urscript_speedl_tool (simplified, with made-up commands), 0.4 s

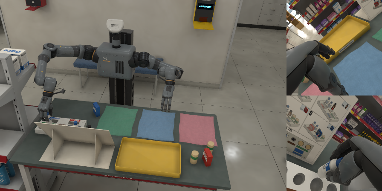R -564 1051 1306, 0 100 -1, -26 -1 -97, 28, tips 17 22 124, 25 66 124, 6 68 125, -14 43 57. L 191 1004 1431, 0 100 0, 19 0 98, 96, tips 17 13 122, 29 -106 123, 6 -107 125, -18 -107 121. Base. Camera 1200, 2 55 84, 100 -4 0

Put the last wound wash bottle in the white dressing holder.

right: speedl(in_tool([0.150, -0.066, 0.006, 0.02, 0.00, -0.22]), a=5)
right: rq_move(219)
right: set_thumb([0.000, 0.000, 0.000])
right: set_index([0.000, 0.000, 0.000])
right: set_middle([0.000, 0.000, 0.000])
right: set_ring([0.000, 0.000, 0.000])
left: speedl(in_tool([0.000, 0.000, 0.000, 0.00, 0.00, 0.00]), a=5)
left: rq_move(0)
left: set_thumb([0.000, 0.000, 0.000])
left: set_index([0.000, 0.000, 0.000])
left: set_middle([0.000, 0.000, 0.000])
left: set_ring([0.000, 0.000, 0.000])
set_base([0.000, 0.000, 0.000])
